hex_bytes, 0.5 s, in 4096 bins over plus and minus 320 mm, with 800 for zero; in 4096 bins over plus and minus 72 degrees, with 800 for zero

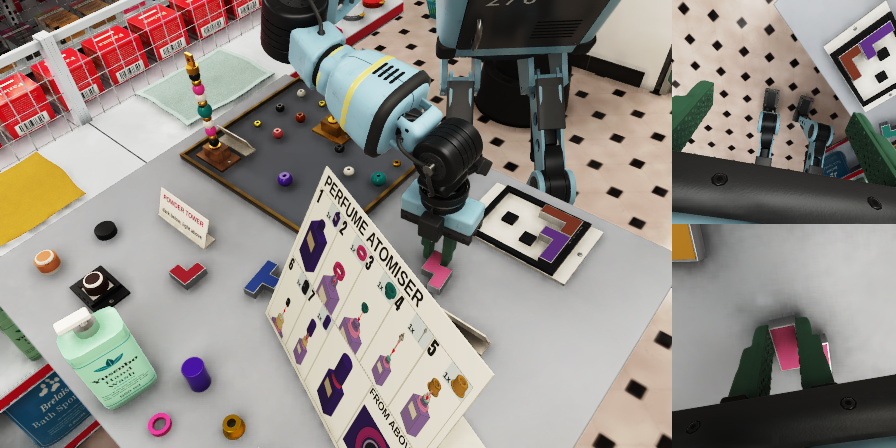R 111 693 571, 0 100 0, 83 0 -56, 20. L 466 428 624, 0 100 -1, -100 0 5, 110. Base. Camera 710, -5 73 68, 100 7 0

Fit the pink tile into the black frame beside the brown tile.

82C81B7617FE80078FFF6800800800800800800000800800800
